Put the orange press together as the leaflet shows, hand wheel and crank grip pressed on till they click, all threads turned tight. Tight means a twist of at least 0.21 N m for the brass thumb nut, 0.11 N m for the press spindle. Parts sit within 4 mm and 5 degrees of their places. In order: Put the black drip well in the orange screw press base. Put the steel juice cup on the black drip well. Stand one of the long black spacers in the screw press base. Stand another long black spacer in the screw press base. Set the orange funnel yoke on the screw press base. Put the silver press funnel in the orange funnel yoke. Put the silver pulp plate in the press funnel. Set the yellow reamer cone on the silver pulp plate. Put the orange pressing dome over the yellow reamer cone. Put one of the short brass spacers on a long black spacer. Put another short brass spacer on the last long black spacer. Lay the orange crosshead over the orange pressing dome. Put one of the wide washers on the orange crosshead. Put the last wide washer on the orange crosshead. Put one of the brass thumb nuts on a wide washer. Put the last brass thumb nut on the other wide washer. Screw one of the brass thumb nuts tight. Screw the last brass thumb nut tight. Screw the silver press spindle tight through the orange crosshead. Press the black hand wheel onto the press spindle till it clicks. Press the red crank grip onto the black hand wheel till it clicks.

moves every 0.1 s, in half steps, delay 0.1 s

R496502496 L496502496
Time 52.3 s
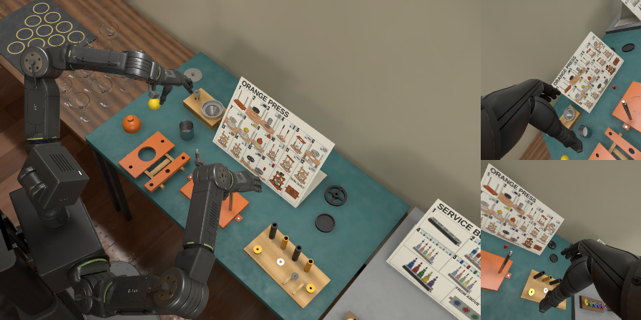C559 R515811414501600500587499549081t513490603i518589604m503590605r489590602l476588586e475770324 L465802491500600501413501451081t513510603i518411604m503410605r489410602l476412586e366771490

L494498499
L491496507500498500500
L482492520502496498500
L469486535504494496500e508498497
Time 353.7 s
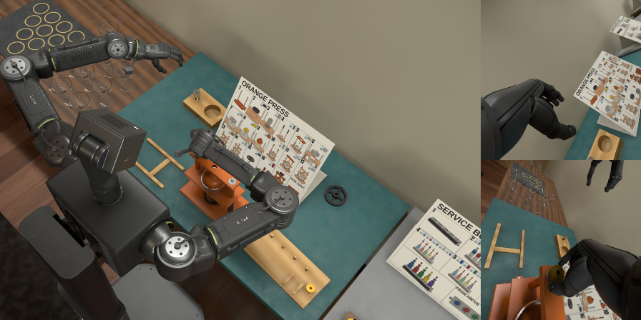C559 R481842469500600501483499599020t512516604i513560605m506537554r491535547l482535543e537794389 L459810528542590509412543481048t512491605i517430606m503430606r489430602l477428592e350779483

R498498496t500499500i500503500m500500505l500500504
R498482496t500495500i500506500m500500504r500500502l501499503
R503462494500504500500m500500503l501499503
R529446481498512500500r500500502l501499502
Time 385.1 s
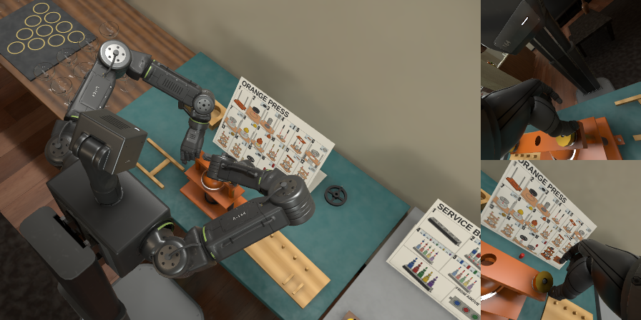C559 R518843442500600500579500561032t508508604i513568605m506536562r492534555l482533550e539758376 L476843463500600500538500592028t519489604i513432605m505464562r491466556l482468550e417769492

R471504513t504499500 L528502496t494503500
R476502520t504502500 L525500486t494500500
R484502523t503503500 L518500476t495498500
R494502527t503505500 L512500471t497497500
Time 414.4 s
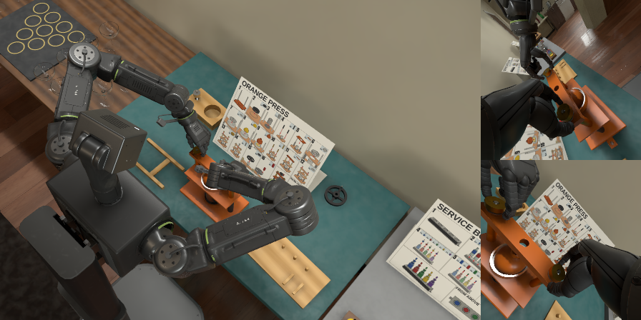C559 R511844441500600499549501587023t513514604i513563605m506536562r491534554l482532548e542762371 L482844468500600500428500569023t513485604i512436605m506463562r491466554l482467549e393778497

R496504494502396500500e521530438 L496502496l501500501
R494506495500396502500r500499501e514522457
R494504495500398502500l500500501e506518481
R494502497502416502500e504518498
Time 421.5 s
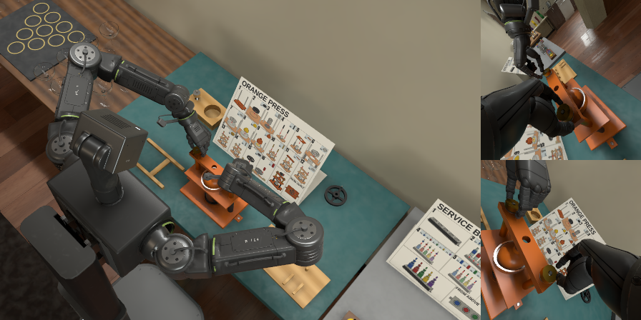C559 R514842442501600502528498596000t507534600i514555607m506537562r492534554l482533548e548776357 L482844468500600500428500569023t513485604i512436605m505463562r491466555l482467550e393778497

R491484487t514483506l500500501
R493478487t516482505r500500501l501499501
R495478488t516482504
Rt503497500i499499499
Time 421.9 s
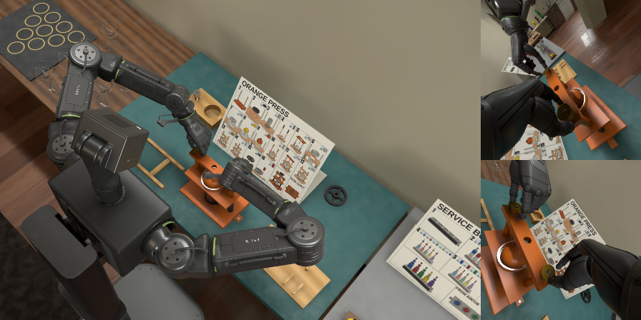C559 R514840441500600500526500596013t520520606i514553606m506537562r492534555l482533550e548774356 L482844468500600500428500569023t513485604i512436605m506463562r491466555l482467550e393778497

Rt493507498
Rt490509498
hold
hold
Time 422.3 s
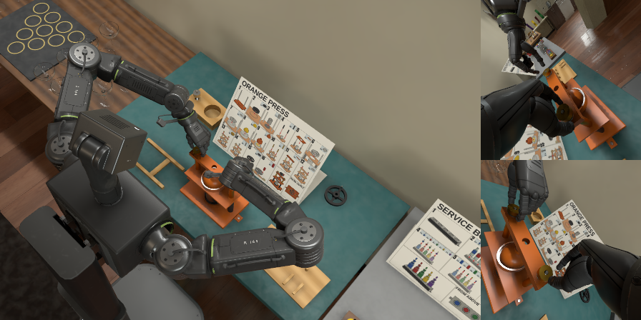C559 R514838441500600500526500597008t514524605i513552605m506537562r492534555l482532550e548773355 L482844468500600500428500569023t513485604i512436605m506463562r491466555l482467550e393778497

hold
hold
hold
R496504496
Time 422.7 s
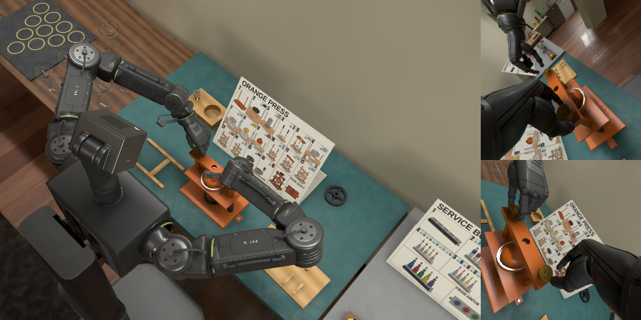C559 R514838441500600500526500597006t513525605i513552605m506537562r492534555l482532550e548773355 L482844468500600500428500569023t513485604i512436605m506463562r491466555l482467550e393778497

R494504495
R494504495
hold
hold
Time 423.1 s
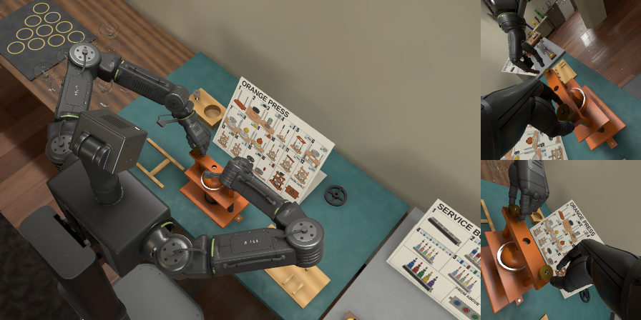C559 R514838441500600500526500597006t513525605i513552605m506537562r492534555l482532550e548773355 L482844468500600500428500569023t513485604i512436605m506463562r491466555l482467550e393778497

hold
R490504499500492500500t500498500i500503500
R484504499500486500500t500492500i500508500
R480504500500480500500t500487500i500513500
R480504500500480500500i500511500
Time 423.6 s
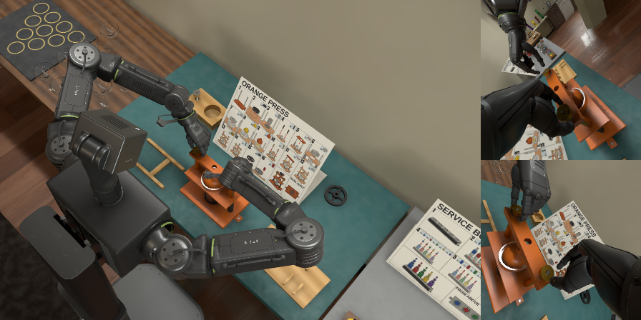C559 R513838441500600500523500597010t512523605i513555605m506537562r492534555l482532550e548773355 L482844468500600500428500569023t513485604i512436605m506463562r491466555l482467550e393778497

R484504499500484500500
hold
R492504497
hold
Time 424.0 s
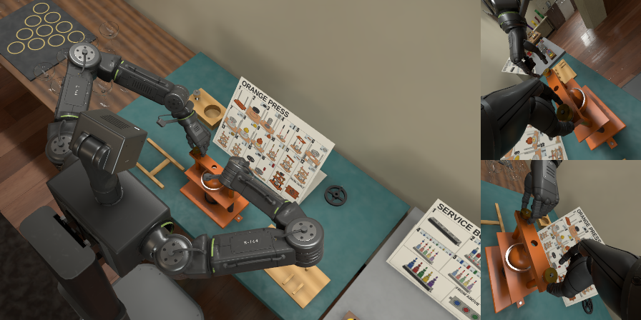C559 R511839441500600500515500599026t512513605i513566605m506537562r492534555l482532550e548773356 L482844468500600500428500569023t513485604i512436605m506463562r491466555l482467550e393778497

hold
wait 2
R496514496t500501500i500499500
R496526496500498500500
R496534494e498516524
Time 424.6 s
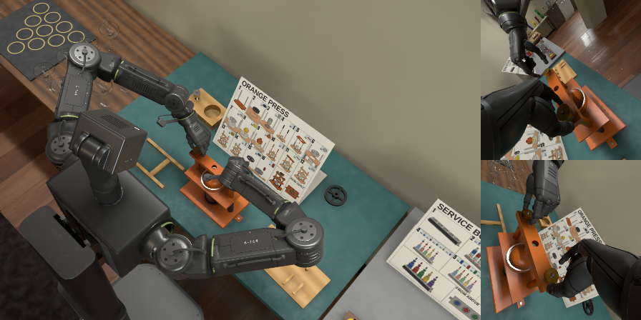C559 R511839441500600500514500599026t512512605i513566605m506537562r492534555l482532550e548773356 L482844468500600500428500569023t513485604i512436605m506463562r491466555l482467550e393778497

R497536494
R497528494
hold
R496510496
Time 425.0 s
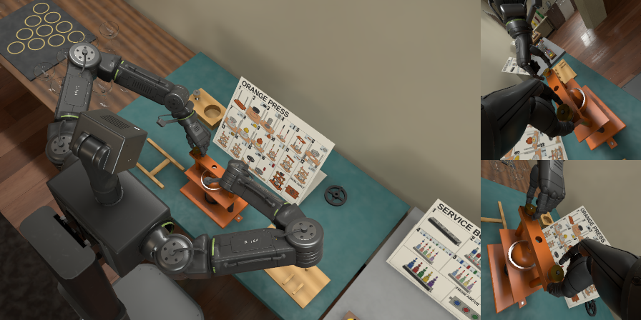C559 R511844441500600500513500599025t512513605i513565605m506537562r492534555l482532550e548775356 L482844468500600500428500569023t513485604i512436605m506463562r491466555l482467550e393778497

hold
hold
hold
R498502496498500498500t500503500i500497500
Rt500505500i500495500
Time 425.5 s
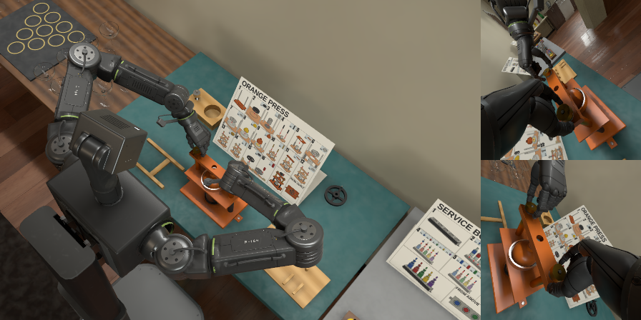C559 R511844441500600500513500599025t512513605i513565605m506537562r492534555l482532550e548776356 L482844468500600500428500569023t513485604i512436605m505463562r491466555l482467550e393778497

Rt500505500
R496504498498500500500t500505500i500495500
Rt500505500i500495500
Rt500505500
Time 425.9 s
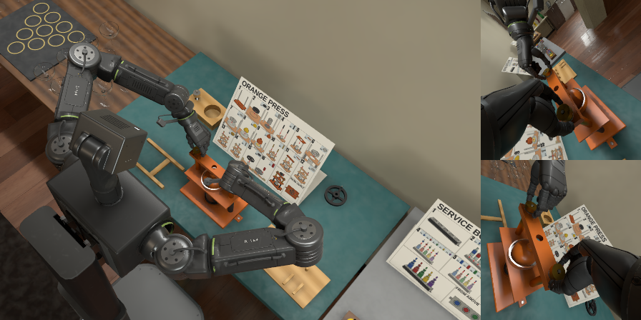C559 R511844441500600500513500599016t513519605i513559605m506537562r492534555l482532550e548776357 L482844468500600500428500569023t513485604i512436605m506463562r491466555l482467550e393778497

R496502496t500500499i500495500
Rt501509498i501492498
Rt502525491i503477491m500500498r500500498l500501499
Rt505539482i507465481m500500497l500500498
R496502494500502500500t506541478i508463478r500500497
R496502496500514500500t506541478i508463478m500500497l501500498
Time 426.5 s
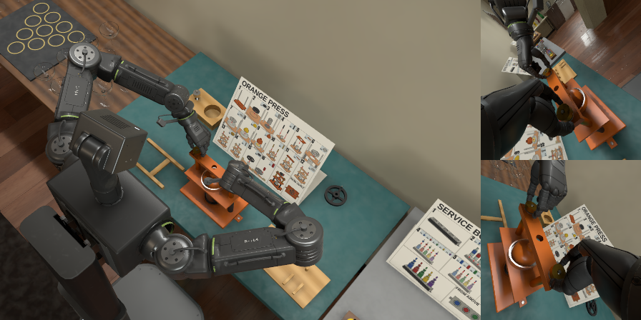C559 R511845441500600499513501599012t512522604i512555605m506537560r492534554l482533548e548776357 L482844468500600500428500569023t513485604i512436605m506463562r491466555l482467550e393778497

R496502496500528500500t506541478r500500498l501500498
R496502496500540498500i508462477m500500497r500500498
R496502498500546498500r500500498l500500498
R498502496500548498500
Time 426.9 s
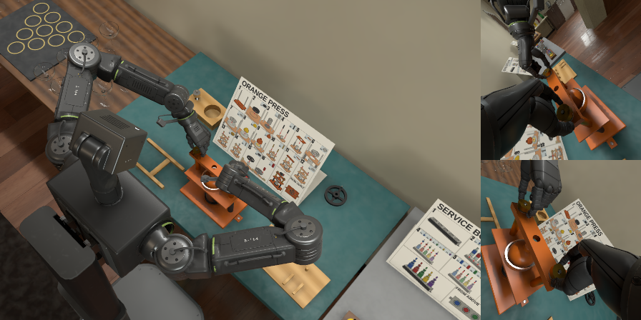C559 R511845441500600500527500596011t509523604i513556605m506537557r492534551l483533546e548777359 L482844468500600500428500569023t513485604i512436605m505463562r491466555l482467550e393778497

R498502496500546500500t510540478m500500498r499500498l500500498
R500502496500534500500
hold
Rt515540478m500500498r500501498l500501499
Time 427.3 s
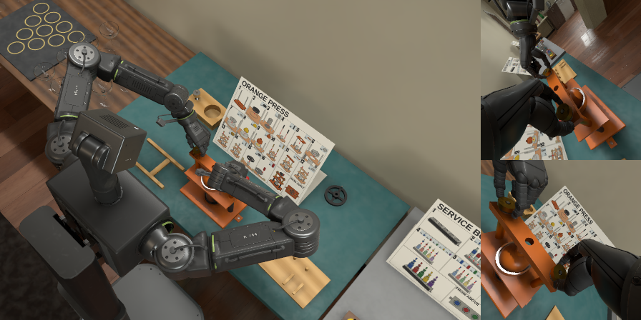C559 R511845442500600500547500588010t505523603i514555605m506537555r491534549l482533544e547778364 L481844469500600500428500569023t513485604i512436605m506463562r491466555l482467550e393778497

hold
Rt517540478i506463478m500501498
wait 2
R500502496500514500500t517541477i506463478r500501499l500501500e494496523
R500502496500528500500e491488535
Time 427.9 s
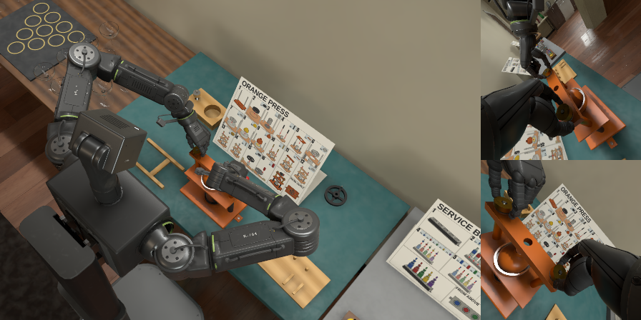C559 R511845442500600500549500587011t506523603i515555605m506538552r492535547l482534543e547779364 L481844468500600500428500569023t513485604i512436605m505463562r491466555l482467550e393778497

R500502496498540498500e485476554
R500502496498544498500t518541476r500501500e481472558
R499500494498534498500
R499500494
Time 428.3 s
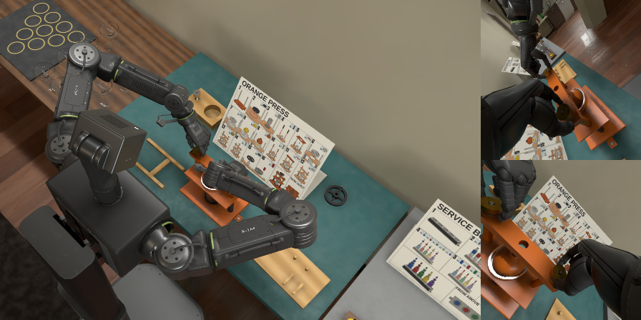C559 R511845442500600500562500579011t506523603i515555605m506538552r492536547l482535543e545775370 L481844468500600500428500569023t513485604i512436605m506463562r491466555l482467550e393778497

Rt520541476i507463478
R499502494500506500500
hold
hold
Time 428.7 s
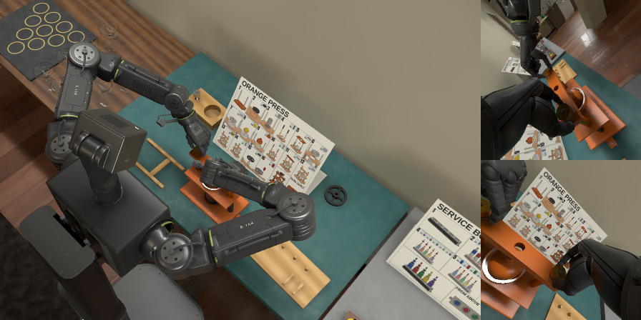C559 R511845441500600499568500573012t508522604i514555605m506538552r492536547l482535543e544774372 L481844468500600500428500569023t513485604i512436605m506463562r491466555l482467550e393778497

Ri508463479
hold
Rt514534484i505471486
Rt505512497i501489497e497498508
R498502496500500500500t500499500i500501500
